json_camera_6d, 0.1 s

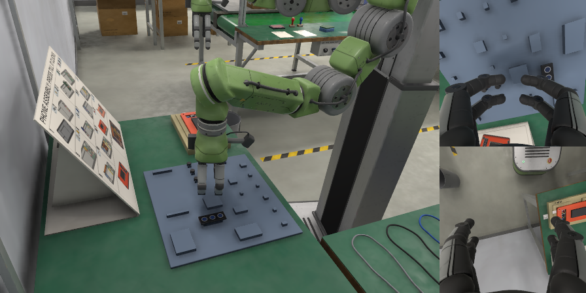R -66 -373 1165, -4 84 54, 12 54 -83, 126, tips 18 -74 147, 18 74 147, -18 74 147, -18 -74 147. L -24 90 770, -5 83 55, 5 55 -83, 22, tips 18 19 131, 18 -19 130, -18 -19 131, -18 19 130. Camera 537, 5 -84 -54
{"right": {"position": [-0.066, -0.373, 1.165], "rotation": [0.992, -0.026, 0.121, 0.116, 0.545, -0.830], "gripper": 0.126, "thumb": [0.018, -0.074, 0.147], "index": [0.018, 0.074, 0.147], "middle": [-0.018, 0.074, 0.147], "ring": [-0.018, -0.074, 0.147]}, "left": {"position": [-0.024, 0.090, 0.770], "rotation": [0.998, 0.016, 0.065, 0.046, 0.551, -0.833], "gripper": 0.022, "thumb": [0.018, 0.019, 0.131], "index": [0.018, -0.019, 0.130], "middle": [-0.018, -0.019, 0.131], "ring": [-0.018, 0.019, 0.130]}}

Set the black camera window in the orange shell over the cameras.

{"right": {"position": [-0.066, -0.373, 1.165], "rotation": [0.992, -0.026, 0.121, 0.116, 0.545, -0.831], "gripper": 0.126, "thumb": [0.018, -0.074, 0.147], "index": [0.018, 0.074, 0.147], "middle": [-0.018, 0.074, 0.147], "ring": [-0.018, -0.074, 0.147]}, "left": {"position": [-0.020, 0.117, 0.740], "rotation": [0.976, -0.072, 0.204, 0.210, 0.540, -0.815], "gripper": 0.023, "thumb": [0.018, 0.019, 0.131], "index": [0.018, -0.019, 0.131], "middle": [-0.018, -0.019, 0.131], "ring": [-0.018, 0.019, 0.131]}}
